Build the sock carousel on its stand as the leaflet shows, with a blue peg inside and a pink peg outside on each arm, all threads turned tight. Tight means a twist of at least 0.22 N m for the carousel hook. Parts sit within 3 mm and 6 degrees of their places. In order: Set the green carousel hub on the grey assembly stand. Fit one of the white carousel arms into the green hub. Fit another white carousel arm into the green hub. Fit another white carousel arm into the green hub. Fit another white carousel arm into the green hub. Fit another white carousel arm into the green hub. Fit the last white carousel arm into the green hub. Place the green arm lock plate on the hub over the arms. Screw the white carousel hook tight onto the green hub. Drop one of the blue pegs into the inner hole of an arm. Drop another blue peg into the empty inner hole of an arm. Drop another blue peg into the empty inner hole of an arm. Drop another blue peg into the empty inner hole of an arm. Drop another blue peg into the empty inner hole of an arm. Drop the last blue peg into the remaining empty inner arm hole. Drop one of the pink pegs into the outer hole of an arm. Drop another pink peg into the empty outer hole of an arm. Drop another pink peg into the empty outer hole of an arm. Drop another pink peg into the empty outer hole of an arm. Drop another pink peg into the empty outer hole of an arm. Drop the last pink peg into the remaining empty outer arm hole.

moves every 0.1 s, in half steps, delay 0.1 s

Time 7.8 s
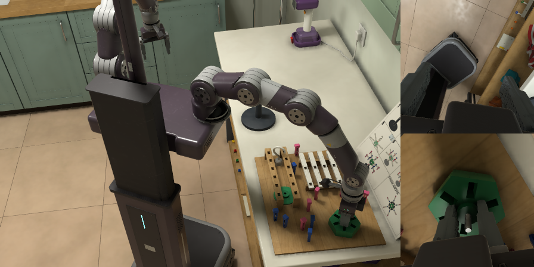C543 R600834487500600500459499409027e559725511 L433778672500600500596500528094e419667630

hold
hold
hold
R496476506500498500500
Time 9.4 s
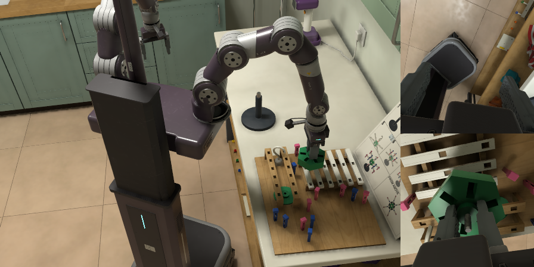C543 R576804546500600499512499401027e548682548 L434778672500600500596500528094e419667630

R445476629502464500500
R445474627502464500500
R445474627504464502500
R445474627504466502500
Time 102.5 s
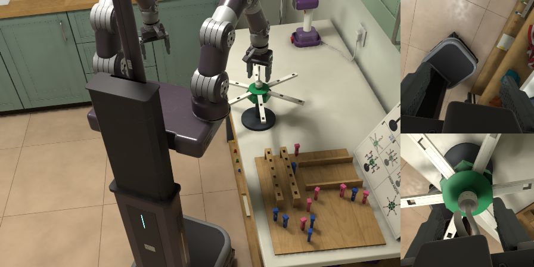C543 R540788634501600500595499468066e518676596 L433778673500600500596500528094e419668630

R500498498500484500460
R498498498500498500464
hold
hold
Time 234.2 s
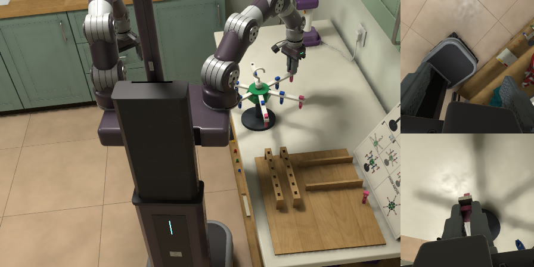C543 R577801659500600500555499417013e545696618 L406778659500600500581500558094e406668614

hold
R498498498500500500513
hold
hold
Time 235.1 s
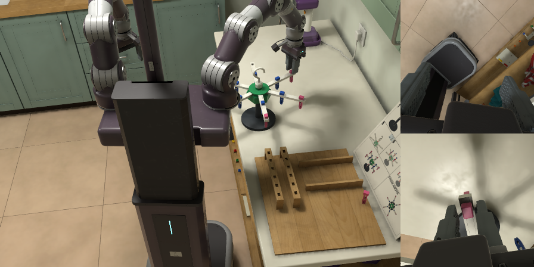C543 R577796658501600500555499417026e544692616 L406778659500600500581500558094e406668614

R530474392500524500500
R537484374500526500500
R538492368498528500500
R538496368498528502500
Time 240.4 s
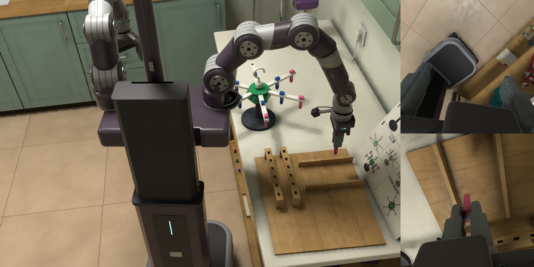C543 R600803556501600499507499400013e561685561 L406778659500600500581500558094e406668614

R440454613502458502500
R440452613502458502500
R440452613502458502500
R440454611502460502500
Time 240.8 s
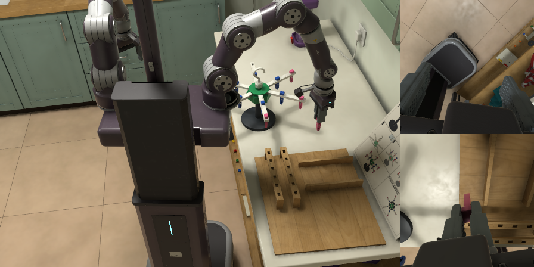C543 R588793580501600499536499407013e550675575 L406778659500600500581500558094e406668614

R440454611502460502500
R440454613502458502500
R440456613502458504500
R442460613502458504500
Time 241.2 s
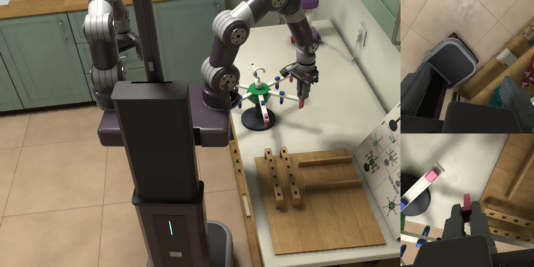C543 R575784604501600499562498422013e538668586 L406778659500600500581500558094e406668614

R439470615502456502500
R439482619504456502500
R437492619504456502500
R439498619502456502500
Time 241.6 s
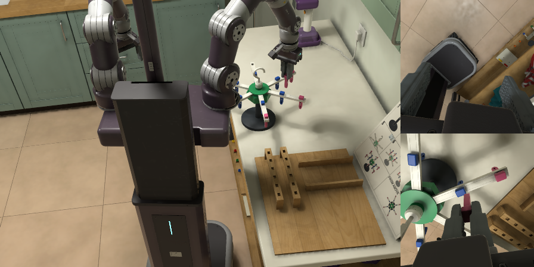C543 R561779631501600499585499448013e531668597 L406778659500600500581500558094e406668614

R439498621502456502500
R437498621502456502500
R437502621504456500500
R439506619504456500500
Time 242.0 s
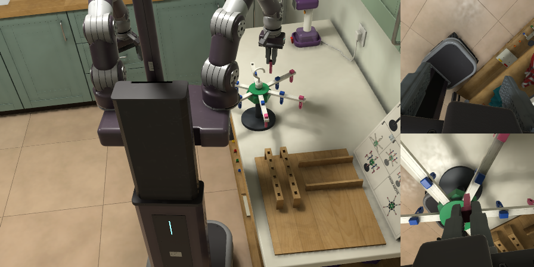C543 R550779653500600499596499473013e525674611 L406778659500600500581500558094e406668614

R442516609502460502500
R448526597502464502500
R464532572504474500500
R478528543504484500500
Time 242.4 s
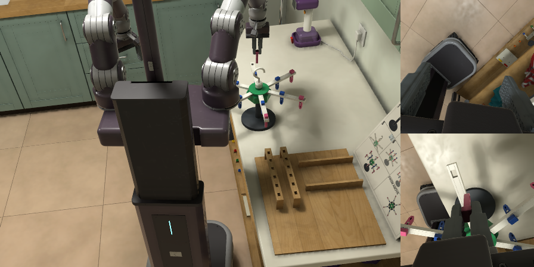C543 R539783675500600499600500500013e520685624 L406778659500600500581500558094e406668613

R489516519
R496504504502498500500
hold
hold
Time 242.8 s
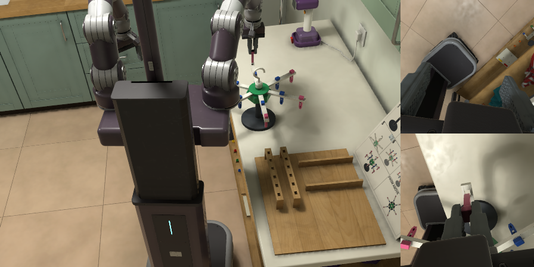C543 R537786679500600500600500505013e520687625 L406778659500600500581500558094e406668613

R500504498500498500500
R500508498
R500514498
R500518496
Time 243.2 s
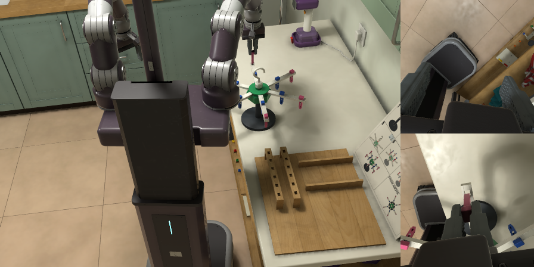C543 R537788679500600500600500506013e520688626 L406778659500600500581500558094e406668614

R498528496
R498536498
R498540500
R500540500
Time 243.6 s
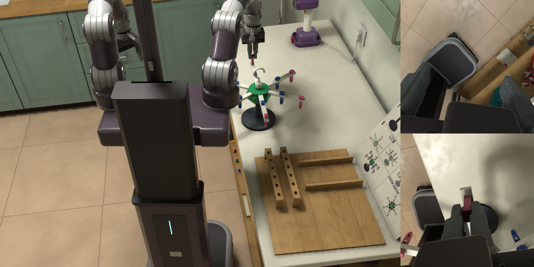C543 R537795679500600500600500506013e521693628 L406778659500600500581500558094e406668613

R500530498
R500520496
R498508496
R498502498
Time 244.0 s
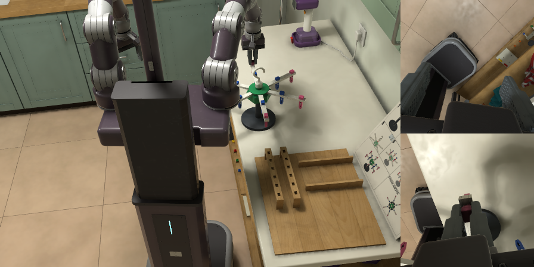C543 R537801679500600500600500506013e521696629 L406778659500600500581500558094e406668613

hold
hold
R500498498500500500513
hold
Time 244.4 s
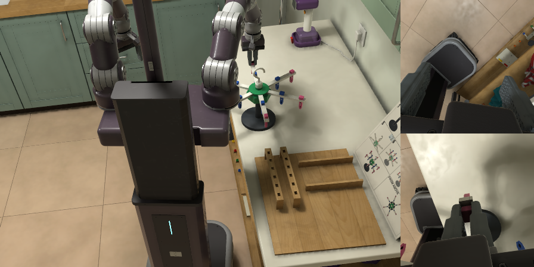C543 R537801679500600500600500506025e521696629 L406778659500600500581500558094e406668613

hold
hold
R498494498
R494480498
R486462495500496500540
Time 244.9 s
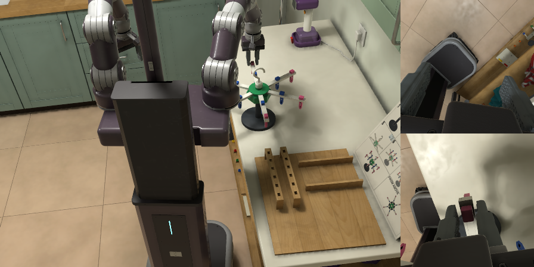C543 R537800679500600500600500506026e521695629 L406778659500600500581500558094e406668613

R461448490500490500540
R431444486500482500524
R405448483500476500500
R389454482500474500500
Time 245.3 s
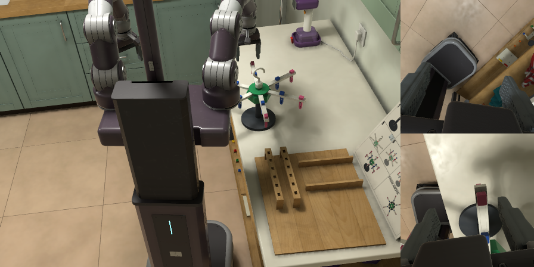C543 R526790677500600501599500515080e513685625 L406778659500600500581500558094e406668613

R383458479500472502500
R383460479498470502500
R385460479498470502500
R387460480500472502500
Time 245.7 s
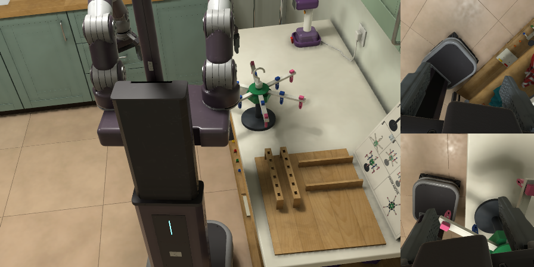C543 R499780673500600501592499538080e500677620 L406778659500600500581500558094e406668614

R393466480500474502500
R405476483498476502500
R429490486498482502500
R452502491500488502500
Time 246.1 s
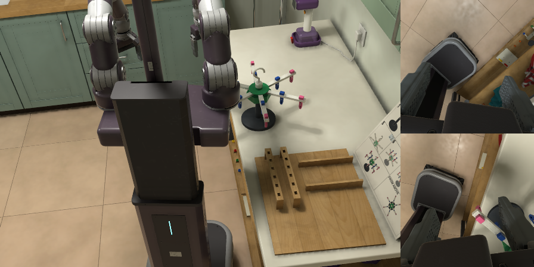C543 R481775670500600500586500552080e490674616 L405778659500600500581500558094e406668614

R476504495
hold
hold
R500498498500498500500
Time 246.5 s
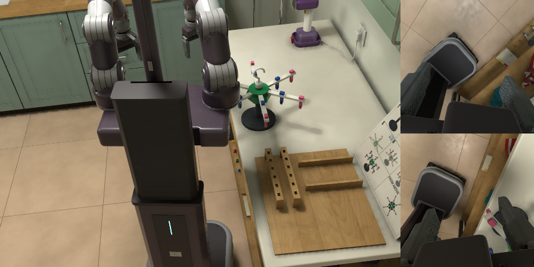C543 R477776669500600500584500555080e489674616 L406778659500600500581500558094e406668614

hold
R500500498500500500500
hold
hold
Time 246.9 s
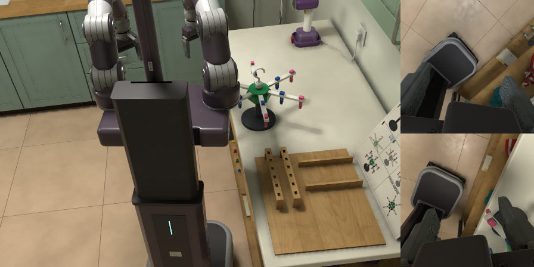C543 R476776669500600500583500555080e488675616 L405778659500600500581500558094e406668614

hold
hold
hold
hold
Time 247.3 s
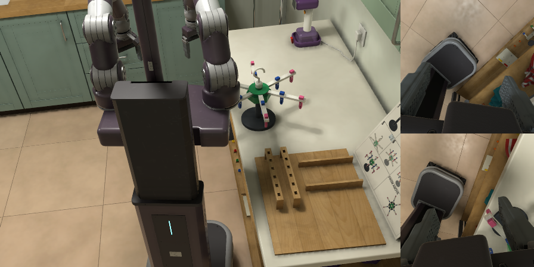C543 R476776669500600500583500555080e488675616 L406778659500600500581500558094e406668614

hold
hold
hold
hold
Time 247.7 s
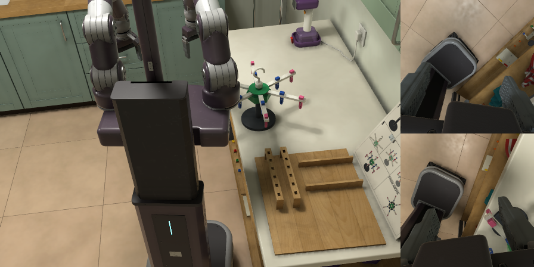C543 R476776669500600500583500555080e488675616 L405778659500600500581500558094e406668614

done
